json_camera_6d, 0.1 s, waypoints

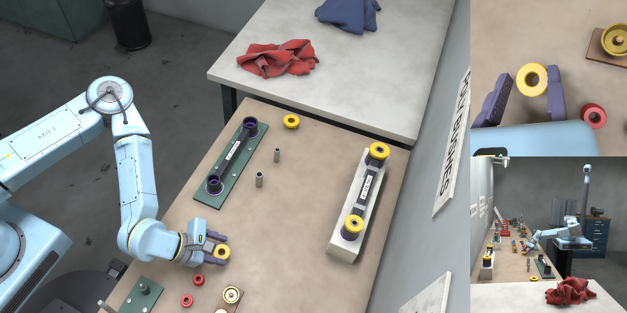R -35 239 836, 81 37 45, -4 81 -59, 47. Camera 843, -4 -59 -80
{"arm": {"position": [-0.035, 0.239, 0.836], "rotation": [0.581, -0.460, -0.671, -0.037, 0.809, -0.587], "gripper": 0.047}}

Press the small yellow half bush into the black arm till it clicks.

{"arm": {"position": [-0.035, 0.239, 0.835], "rotation": [0.580, -0.461, -0.671, -0.036, 0.809, -0.587], "gripper": 0.005}}
